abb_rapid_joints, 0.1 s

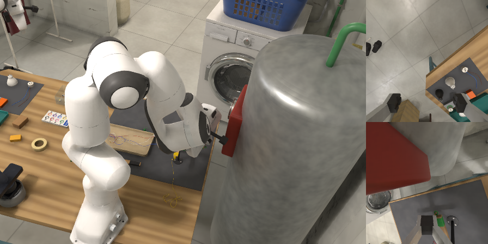R joints -23 0 -27 154 -72 0 -51, 406 -647 168, 28 -34 -90, -90 24 -37, 0. L joints -64 66 84 97 -67 78 -189, 722 419 227, 6 -2 -100, -62 -79 -2, 80. Camera -525 -775 1218, 68 17 -72, 32 -95 7
T_ROB_R: MoveAbsJ [-23.5,-0.4,-26.9,154.0,-71.7,0.1,-51.1], vmax, fine, tool0;
T_ROB_R: g_MoveTo 0.0;
T_ROB_L: MoveAbsJ [-64.4,66.3,83.9,96.6,-67.5,78.3,-188.7], vmax, fine, tool0;
T_ROB_L: g_MoveTo 80.0;

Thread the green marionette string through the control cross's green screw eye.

T_ROB_R: MoveAbsJ [-23.5,-0.1,-26.9,153.8,-72.6,-0.1,-50.2], vmax, fine, tool0;
